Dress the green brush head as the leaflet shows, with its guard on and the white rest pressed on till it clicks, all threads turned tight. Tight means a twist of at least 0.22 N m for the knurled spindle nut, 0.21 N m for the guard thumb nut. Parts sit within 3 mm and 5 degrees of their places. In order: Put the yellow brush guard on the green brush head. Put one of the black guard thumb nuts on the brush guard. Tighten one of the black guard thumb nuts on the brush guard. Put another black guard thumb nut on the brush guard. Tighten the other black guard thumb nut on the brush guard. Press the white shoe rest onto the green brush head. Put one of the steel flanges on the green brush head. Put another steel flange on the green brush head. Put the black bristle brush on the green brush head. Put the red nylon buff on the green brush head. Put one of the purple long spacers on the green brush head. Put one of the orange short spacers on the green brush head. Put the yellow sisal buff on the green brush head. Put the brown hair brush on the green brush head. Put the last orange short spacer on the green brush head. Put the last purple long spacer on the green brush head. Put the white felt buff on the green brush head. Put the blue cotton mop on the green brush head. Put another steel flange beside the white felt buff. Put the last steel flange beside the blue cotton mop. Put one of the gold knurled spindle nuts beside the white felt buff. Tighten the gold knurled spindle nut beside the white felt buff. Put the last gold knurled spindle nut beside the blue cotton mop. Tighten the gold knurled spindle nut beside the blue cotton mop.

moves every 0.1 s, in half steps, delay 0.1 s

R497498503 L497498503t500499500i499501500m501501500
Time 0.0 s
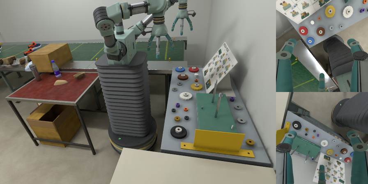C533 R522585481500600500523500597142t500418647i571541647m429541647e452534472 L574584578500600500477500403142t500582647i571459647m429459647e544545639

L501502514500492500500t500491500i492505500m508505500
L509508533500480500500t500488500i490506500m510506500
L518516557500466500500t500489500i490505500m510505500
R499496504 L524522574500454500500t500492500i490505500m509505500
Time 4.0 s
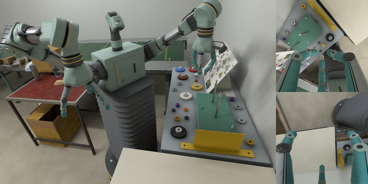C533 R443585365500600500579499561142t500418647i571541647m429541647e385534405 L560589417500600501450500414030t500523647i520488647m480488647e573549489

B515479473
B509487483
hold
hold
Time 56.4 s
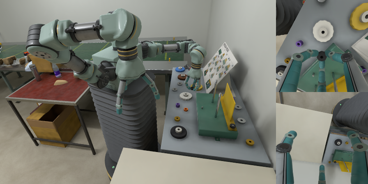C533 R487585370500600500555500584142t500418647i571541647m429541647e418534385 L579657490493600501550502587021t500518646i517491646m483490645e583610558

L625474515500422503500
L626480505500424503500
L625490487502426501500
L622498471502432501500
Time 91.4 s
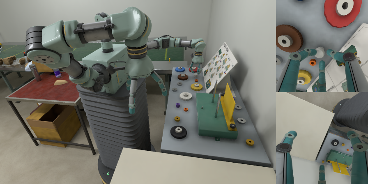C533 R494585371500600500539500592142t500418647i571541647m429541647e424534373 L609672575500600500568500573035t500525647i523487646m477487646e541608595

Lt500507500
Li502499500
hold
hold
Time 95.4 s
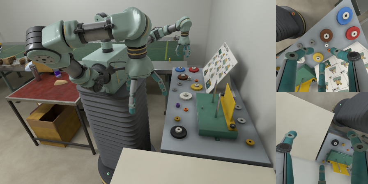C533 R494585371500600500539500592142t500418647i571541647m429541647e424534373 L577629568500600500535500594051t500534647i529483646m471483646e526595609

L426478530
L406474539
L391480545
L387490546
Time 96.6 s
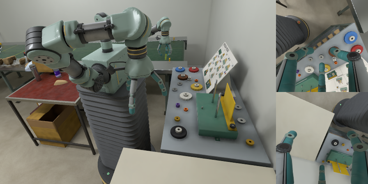C533 R494585371500600500539500592142t500418647i571541647m429541647e424534373 L543629582500600500535500594051t500534647i529483646m471483646e495599625

hold
hold
hold
L514512493t500495500i496503500m504503500
L534530484500498500500
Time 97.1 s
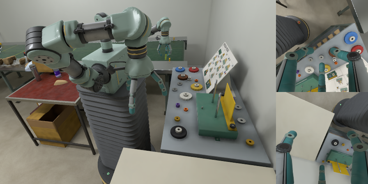C533 R494585371500600500539500592142t500418647i571541647m429541647e424534373 L543629583500600500535500594051t500534647i529483646m471483646e495599625

L560550474t500495500i496502500
L578564468t500497499i497501499m503502499
L590574463500496497500t500489496i487507495m513507495
L594580461t500497499i496502499m504502499
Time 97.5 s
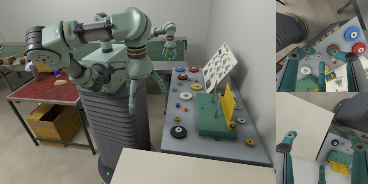C533 R494585371500600500539500592142t500418647i571541647m429541647e424534373 L554638578499600500534500594039t500527646i524486646m476486646e502600623

L594580461500496497500t500491497i489507496m511506496
L594580461t500505502i505497503m495497503
L594580461500498500500
L594580461498498499500
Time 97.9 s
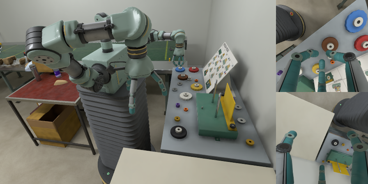C533 R494585371500600500539500592142t500418647i571541647m429541647e424534373 L571653572500600500532500595027t500523645i518489645m482489645e515599617

L589574465500498497500
L578566468500498497500
L559548476i501500500
L538532482
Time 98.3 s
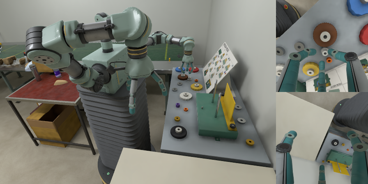C533 R494585371500600500539500592142t500418647i571541647m429541647e424534373 L587667566500600500531500595037t500527646i523487647m477487647e528602608

L522516489
L511508493
hold
hold
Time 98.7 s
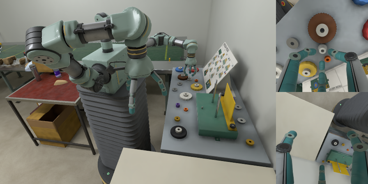C533 R494585371500600500539500592142t500418647i571541647m429541647e424534373 L591670564500600500531500595037t500527646i523487647m477487647e533604604

hold
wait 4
L497504503500498500500
L499512504
L499520504
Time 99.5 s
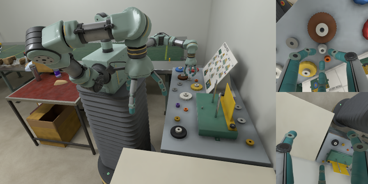C533 R494585371500600500539500592142t500418647i571541647m429541647e424534373 L591671564500600500531500595037t500527646i523487647m477487647e533604604

L499524502
L497526500
L497526500
L498522499
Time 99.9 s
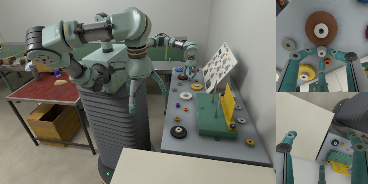C533 R494585371500600500539500592142t500418647i571541647m429541647e424534373 L592675564500600500530500595037t500527646i523487647m477487647e533605603

L498516499
hold
hold
hold
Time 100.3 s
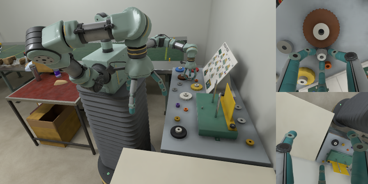C533 R494585371500600500539500592142t500418647i571541647m429541647e424534373 L592679564500600500530500595037t500527646i523487647m477487647e534607603

Lt500497500i496502500m504502500
Lt500489500i490506500m510506500
Lt500489500
Lt500497499i495503498m505503498
Lt500499500i498501499m501501499
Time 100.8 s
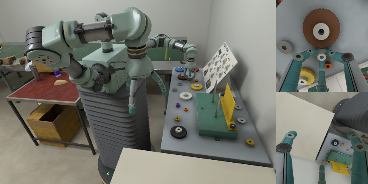C533 R494585371500600500539500592142t500418647i571541647m429541647e424534373 L592679564500600500530500595021t500518647i516491647m484491647e534607603

Lt500496499i495503498m505503498
Lt500492497i491505496m509505496
Lt500491496i488507494m512507494
hold
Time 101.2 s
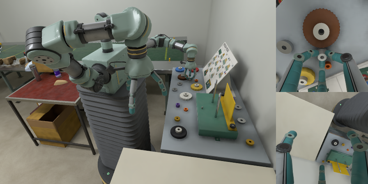C533 R494585371500600500539500592142t500418647i571541647m429541647e424534373 L592679564500600500530500595019t500518647i515491646m485491646e534607603

hold
Li490506495
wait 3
R494498498501500498500
R488498498504500498500
R483498496507500495500e486504499
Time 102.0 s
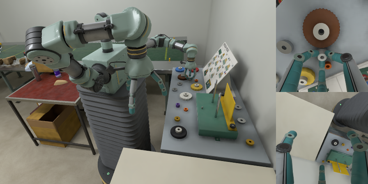C533 R494585371500600500539499592142t500418647i571541647m429541647e424534373 L592679564500600500530500595018t500517646i515491646m486492646e534607603

R475498495509500495500e477504499
R471498494512500492500e468508497
R467498493516500490500e461514491
R463500495521500487500e452520489
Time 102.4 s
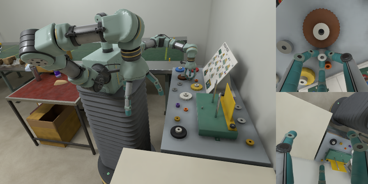C533 R490585371504600507539492592142t500418647i571541647m429541647e419535373 L592679564500600500530500595018t500517646i515491646m486492646e534607603

R460502495524500484500e446526489
R459504497527500480500e441532487
R459504500529498477500e439540486
R459504502533496476500e436546483
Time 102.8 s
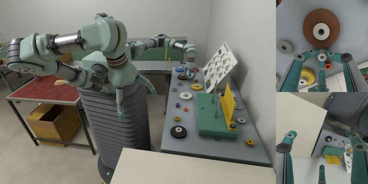C533 R484586370514597521537475589142t500418647i571541647m429541647e409540371 L592679564500600500530500595018t500517646i515491646m486492646e534607603

R461506507536494472500e437554482
R465508510540492468500e437560482 Lt500491496i490507495m510507495
R472508515541492463500e440570479
R478506518542490462500e447578477
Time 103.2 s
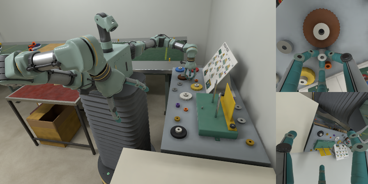C533 R478587372530585543527449582142t500418647i571541647m429541647e397549368 L592679564500600500530500595018t500517646i515492646m486492646e534607603

R484502523544488459500e456584474
R491498526544484456500e466588472
R499494530545484454500e476594470
R506490531547482453500e487594469
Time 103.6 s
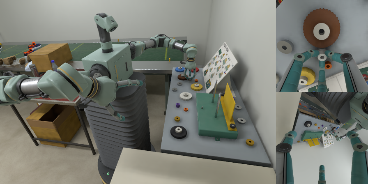C533 R477586377544561566504425566142t500418647i571541647m429541647e387564363 L592679564500600500530500595018t500517646i515492646m486492646e534607603

R512484533547480453500e498596467
R516478537547480453500e512594466
R521472538545480454500e526590465
R530474535543480458500e542588462
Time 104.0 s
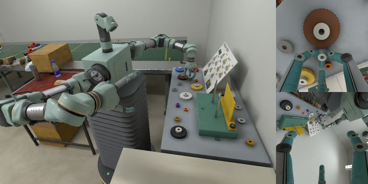C533 R479583383548525584474412541142t500418647i571541647m429541647e386581358 L592679564500600500530500595018t500517646i515492646m486492646e534607603

R550488528538486467500e560582459
R572506520533492476500e574572460
R589520521527496486500e585562464
R596526528522498492500e589550467 Le504500498
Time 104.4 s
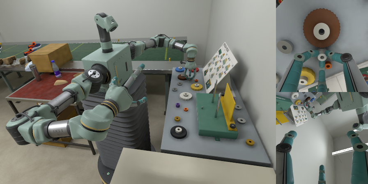C533 R489581388543496590455413517142t500418647i571541647m429541647e394595352 L592679564500600500530500595018t500517646i515492646m486492646e534607603

R597524536517498496500e594536471 Le504500498
R595524545513496497500e596524475
R592522552509496502500e596512481 Le504502498
R587520559505496504500e595504485
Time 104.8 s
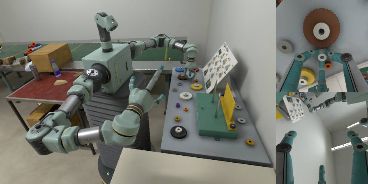C533 R506585394540485590452413507142t500418647i571541647m429541647e411602347 L592679564500600500530500595018t500517646i515492646m486492646e534607603

R581518562501498506500e590490489
R576518562498498506500e586484493
R567520560495498506500e579476498 Le503498497
R559520557492498506500e574474501 Le503500497
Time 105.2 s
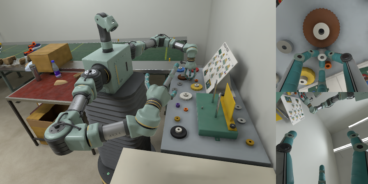C533 R521589405538486591455411505142t500418647i571541647m429541647e426602345 L592679564500600500530500595018t500517646i515492646m486492646e534606603

R553520552491500505500e564472504
R546518548489500507500e560470506
R538518542489500507500e552472506
R530514535491500505500e543470507 Li491507495m509507495
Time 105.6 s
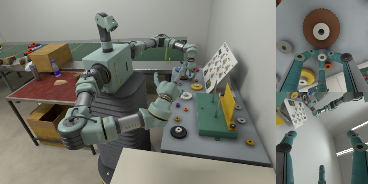C533 R531593415538492592458410510142t500418647i571541647m429541647e438597345 L592679564500600500530500595018t500517646i515492646m486492646e534607603

R525512529492502504500e536478506
R519510524492502504500e529482506
R513506519493502502500e522482505
R507504511
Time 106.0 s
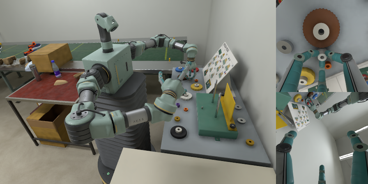C533 R536596420538498592460409515142t500418647i571541647m429541647e445592346 L592679564500600500530500595018t500517646i515492646m486492646e533607603

R502502504497500500500 L497498500
hold
hold
R497498500
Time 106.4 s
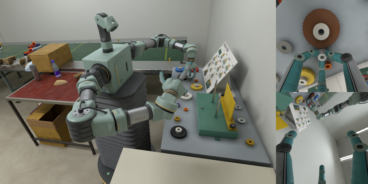C533 R537596421539500592461409516142t500418647i571541647m429541647e446591347 L592679564500600500530500595018t500517646i515492646m486492646e533607603

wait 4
R494496501
hold
hold
R496496499
hold
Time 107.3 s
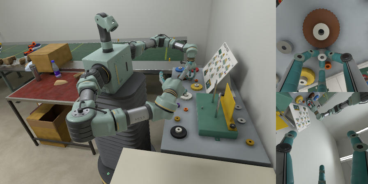C533 R536596421539500592461409516142t500418647i571541647m429541647e446591347 L592679564500600500530500595018t500517646i515492646m486492646e533607603

hold
R500504503t500504500i497498500m503498500 L498472499
R505510507t500512500i490494500m510494500 L498446499
R508516509t500512500i490494500m510494500 L497412497500500500500
R508518509t500510499i491495499m509495499 L495392493499500502500
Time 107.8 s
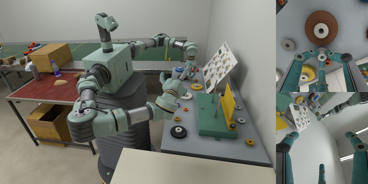C533 R537597422538500592461409516131t500427647i564537647m436537647e446591347 L592674564500600500530500595018t500517646i515492646m486492646e533606603

R510520510t500506500i491495500m509495500 L493378484495498506500
R510522513t500505500i490494500m510494500 L490378468490496510500
R511526515t500505500i490494500m510494500 L485386446482494516500
R514528517t500506500i490494500m510494500 L480400427475492521500
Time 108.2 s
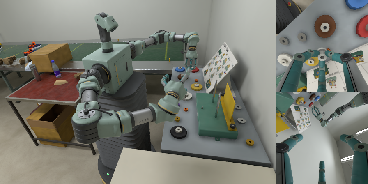C533 R539602424538500592461409516107t500436647i552530647m448530647e449593347 L591653561497600495528505596018t500517646i515492646m486492646e534600603

R516532516t500507500i490494500m510494500 L474420409468490526500t500490495m508508495
R517532517t500508500i490494500m510494500 L472440396463488529500
R516534518t500509500i490494500m510494500 L466460387460486532500
R518534520t500509500i490494500m510494500 L466474381458486532500
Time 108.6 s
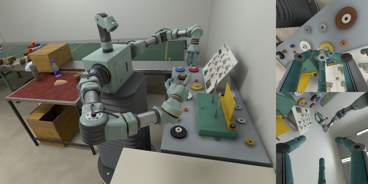C533 R543607427538500592461410516083t500445647i540523647m460523647e454596348 L586640544483595475520528594018t500517646i515492646m485492646e538597598

R518536520t500509500i491495500m509495500 L466482381456486534500
R519534518t500511500i495498500m505498500 L466484381456486534500
R518534520t500512500i496498500m504498500 L464486380455486536500e523538469
R516534518t500505500 L464486380456486534500e519542471
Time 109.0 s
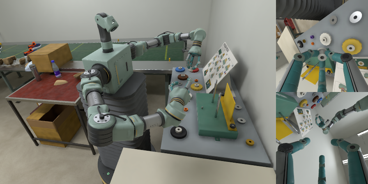C533 R546614430538500592461409516061t500457647i531518647m469518647e458600349 L581636522467581450504553584018t500517646i515492646m485492646e543602593

R516532518t500507498i488493496m512493496 L464486380455484533500i492508496m509507496e514554473
R514532517t500504500i499500500m501500500 L464486380455484533500e514562470
R514530517t500509498i492495497m508495497 L463488379454484534500
R514530517t500501501i505503502m495503502 L463488379455486536500
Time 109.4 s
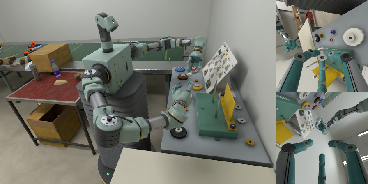C533 R550620433538500592461410516046t500465646i525515646m475515646e463604351 L575633500459556429484573567018t500517646i515492647m485492647e546610588

R514526514 L463488376456486534500
R513522513 L464488377456484534500
R508518512i503501500m497501500 L463490381458484532500
R508516509 L465490388459486531500
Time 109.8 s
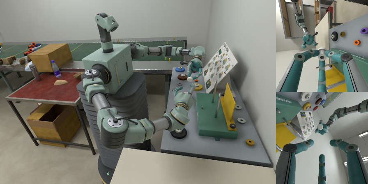C533 R553625436538500592461409516051t500466647i529517647m471517647e467608353 L569631477457526414463582544018t500517646i515492647m486492647e548623582

R505514509 L470492408466488526500
R506512508 L476492428473490520500
R503508505 L486494460
L491496482492496504500
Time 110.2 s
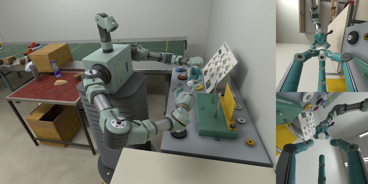C533 R554628437538500592461409516052t500466647i530517646m470517646e469610354 L564629461461503408448582525018t500517646i515492647m486492647e547636573

hold
hold
L497498500500500500500
hold
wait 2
